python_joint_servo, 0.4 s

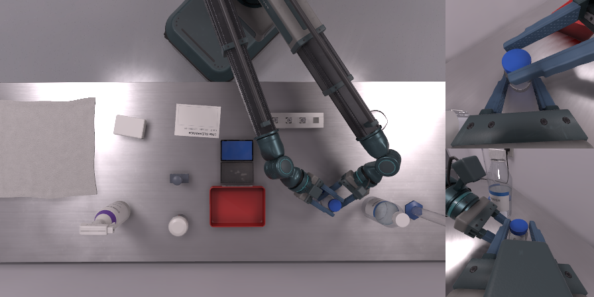R joints -65 230 235 60 -40 -66, 371 837 82, -19 93 -33, 98 20 0, 42. L joints 78 135 135 53 -79 98, 376 836 18, 80 4 -60, 4 -100 0, 45. Torso joints 572. Camera 483 454 1108, 1 1 -100, -70 71 0
right.servo_j([-1.135, 0.230, 0.235, 1.039, -0.706, -1.147])
right.gripper.move(0.042)
left.servo_j([1.369, 0.135, 0.135, 0.918, -1.373, 1.719])
left.gripper.move(0.045)
torso.move(0.572)

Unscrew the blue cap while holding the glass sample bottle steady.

right.servo_j([-1.220, 0.214, 0.219, 0.508, -0.388, -0.538])
right.gripper.move(0.050)
left.servo_j([1.369, 0.135, 0.135, 0.919, -1.375, 1.720])
left.gripper.move(0.019)
